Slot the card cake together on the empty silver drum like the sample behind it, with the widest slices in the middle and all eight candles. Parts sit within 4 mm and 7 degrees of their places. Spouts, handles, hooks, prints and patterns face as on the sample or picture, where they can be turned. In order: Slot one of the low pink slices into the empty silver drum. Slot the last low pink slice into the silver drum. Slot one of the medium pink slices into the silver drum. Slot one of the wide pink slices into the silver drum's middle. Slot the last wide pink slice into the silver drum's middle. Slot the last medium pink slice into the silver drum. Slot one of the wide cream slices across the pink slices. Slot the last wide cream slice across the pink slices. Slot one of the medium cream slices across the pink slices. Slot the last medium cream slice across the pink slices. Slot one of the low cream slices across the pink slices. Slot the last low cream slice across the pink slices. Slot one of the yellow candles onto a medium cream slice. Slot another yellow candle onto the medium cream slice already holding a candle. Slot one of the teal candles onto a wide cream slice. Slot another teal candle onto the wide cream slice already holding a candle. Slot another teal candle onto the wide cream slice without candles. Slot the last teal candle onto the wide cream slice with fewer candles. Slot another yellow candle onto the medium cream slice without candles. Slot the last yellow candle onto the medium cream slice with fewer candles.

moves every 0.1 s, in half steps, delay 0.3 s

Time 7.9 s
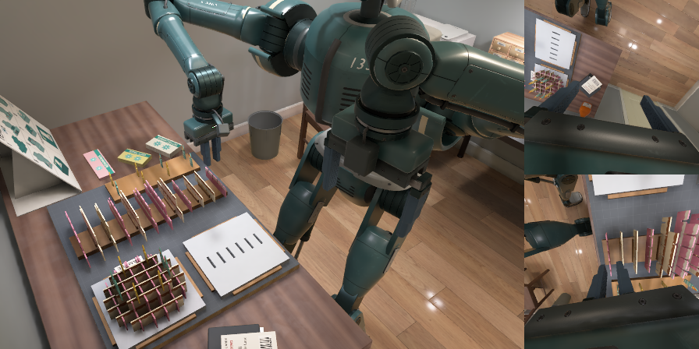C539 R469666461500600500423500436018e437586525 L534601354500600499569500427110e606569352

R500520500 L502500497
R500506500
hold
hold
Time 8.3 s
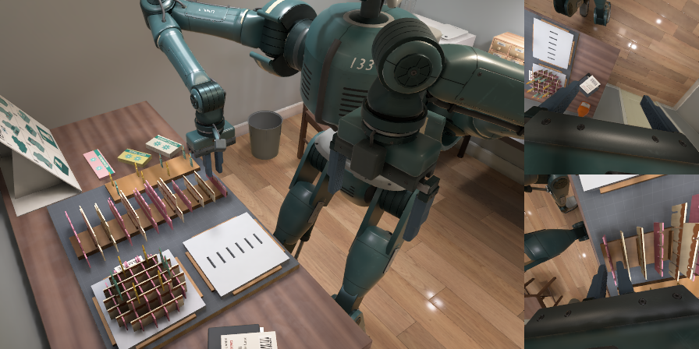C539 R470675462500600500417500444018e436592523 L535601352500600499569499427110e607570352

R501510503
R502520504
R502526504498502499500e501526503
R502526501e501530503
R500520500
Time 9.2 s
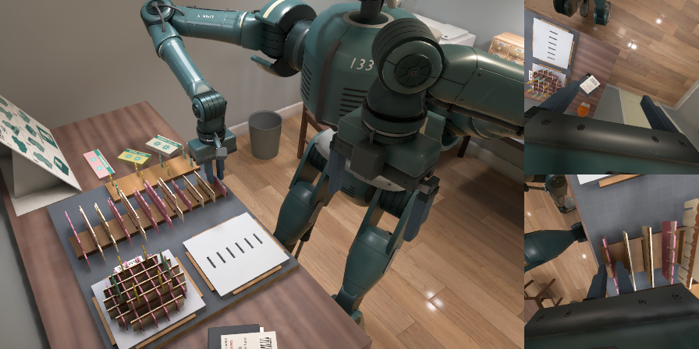C539 R470681462501600499417500444018e435598523 L535601352500600499569499427110e607570352

R500500500501500498482
hold
R500500500
hold
hold
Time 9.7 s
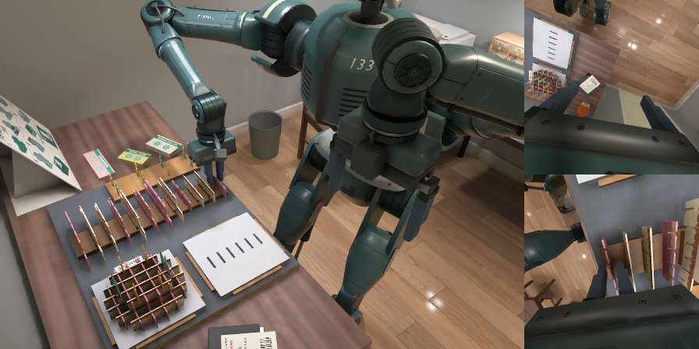C539 R470682462501600500417501444018e435598523 L535600352500600499569499427110e607570352

hold
R500492500
R502478501
R503462499
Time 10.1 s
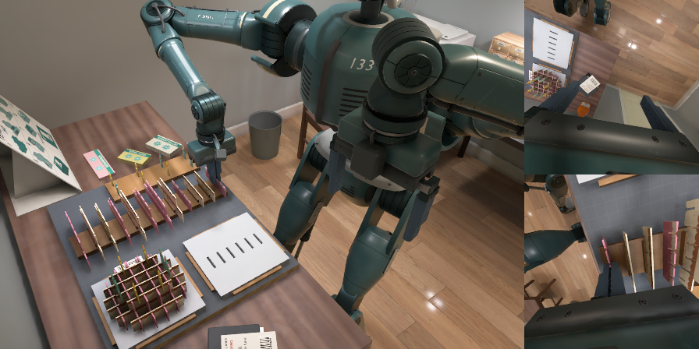C539 R470682462501600500417501444001e435598523 L535600352500600499569499427110e607570352

R504446493
R513444480
R525454459
R538474439e486474407
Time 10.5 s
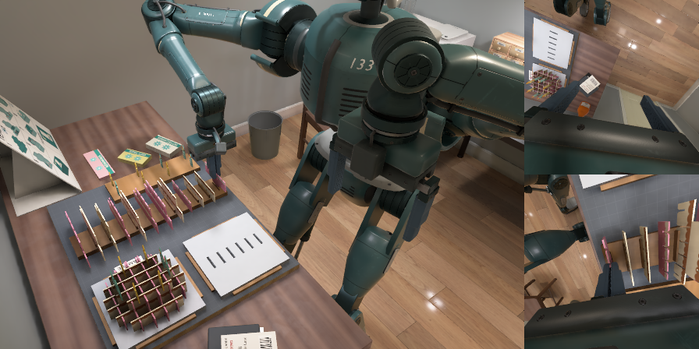C539 R470676462501600500417501444001e436596525 L535600352500600499569499427110e607570352

R547492421e490480376
R550506413
R552516412
R552520412
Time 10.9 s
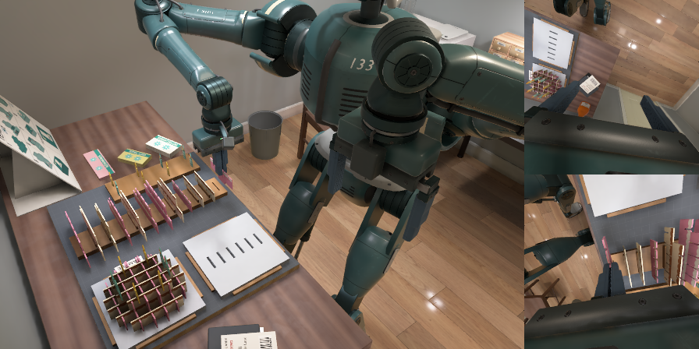C539 R476668452501600500417501444001e434591514 L535600352500600499569499427110e607570352

R554520411
R550522416e532512399
R547524421
R535524439
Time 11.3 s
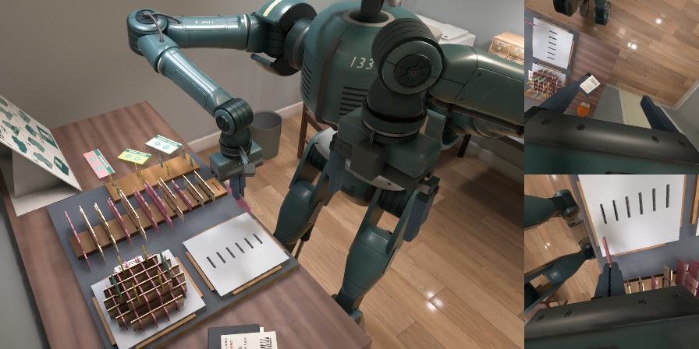C539 R488671433501600500417501444001e436592486 L535601352500600499569499427110e607570352

R521524464
R509518482
hold
hold
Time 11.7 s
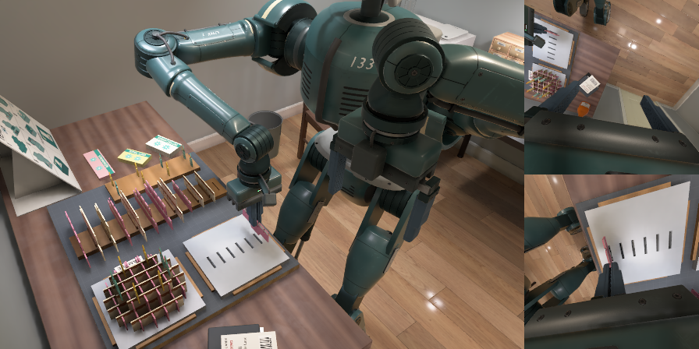C539 R497676418501600500417501444001e443595466 L535601352500600499569499427110e607569352

hold
hold
hold
R499500502
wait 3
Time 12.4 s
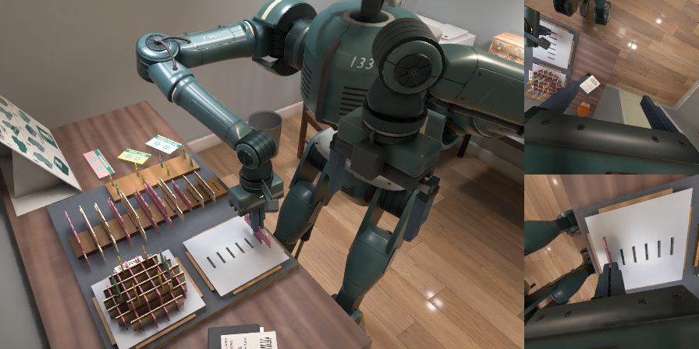C539 R498678416501600500417501444001e444597464 L535600352500600499569499427110e607569352

R503504499
R503508499
R503512499
R500514500
R500514500
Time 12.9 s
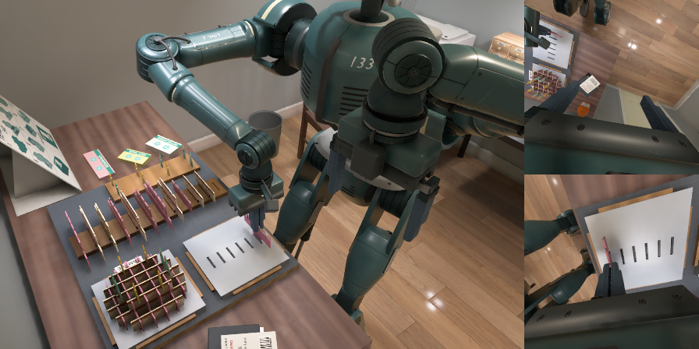C539 R498678417501600500417501444001e444597464 L535600352500600499569499427110e607569352

R500512500
R500512500
R500512500
hold
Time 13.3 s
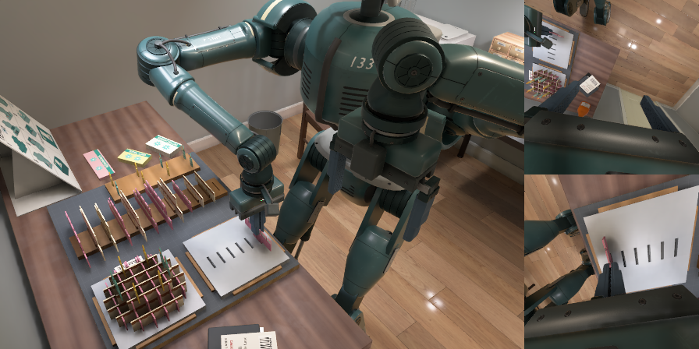C539 R498681416501600500417501444001e445599463 L535600352500600499569499427110e607569352

hold
R500500500
hold
hold
